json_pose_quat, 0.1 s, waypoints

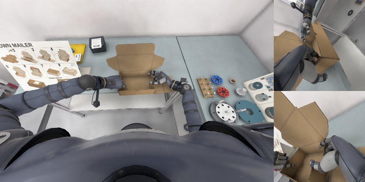R 454 -106 912, -4 98 -21, 100 5 7, 28, tips 27 22 124, 20 86 126, 6 44 73, -10 40 65, -21 39 59. L 411 103 906, 42 -1 -91, -7 100 -4, 34, tips 15 -13 125, 15 -81 125, 6 -43 76, -10 -40 66, -22 -39 59. Base. Head -2 64. Camera 106 0 1448, 44 -2 -90, -4 -100 0
{"right": {"position": [0.454, -0.106, 0.912], "rotation": [0.436, -0.521, -0.580, -0.450], "gripper": 0.028, "thumb": [0.027, 0.022, 0.124], "index": [0.020, 0.086, 0.126], "middle": [0.006, 0.044, 0.073], "ring": [-0.010, 0.040, 0.065], "little": [-0.021, 0.039, 0.059]}, "left": {"position": [0.411, 0.103, 0.906], "rotation": [0.215, -0.041, 0.976, -0.012], "gripper": 0.034, "thumb": [0.015, -0.013, 0.125], "index": [0.015, -0.081, 0.125], "middle": [0.006, -0.043, 0.076], "ring": [-0.010, -0.040, 0.066], "little": [-0.022, -0.039, 0.059]}, "base": [0.000, 0.000, 0.000], "head": [-0.042, 1.118]}

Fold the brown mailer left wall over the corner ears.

{"right": {"position": [0.453, -0.108, 0.899], "rotation": [0.440, -0.522, -0.577, -0.448], "gripper": 0.038, "thumb": [0.015, 0.010, 0.124], "index": [0.015, 0.084, 0.125], "middle": [0.006, 0.044, 0.072], "little": [-0.022, 0.039, 0.058]}, "left": {"position": [0.411, 0.101, 0.939], "rotation": [0.203, -0.053, 0.977, -0.029], "gripper": 0.038, "middle": [0.005, -0.049, 0.087], "little": [-0.021, -0.039, 0.058]}, "base": [-0.001, 0.000, 0.000]}
